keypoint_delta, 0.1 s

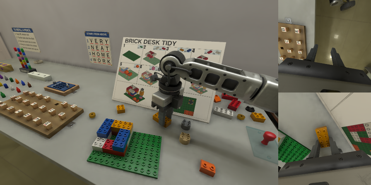R 95 315 350, 0 100 0, 73 0 68, 30. L -379 214 210, 0 100 0, -50 0 -87, 44. Base. Head 0 30. Camera 336, 0 50 87, 100 0 0

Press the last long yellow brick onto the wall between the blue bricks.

R495482498522501519477501479 L500500500 B500500500 E499500
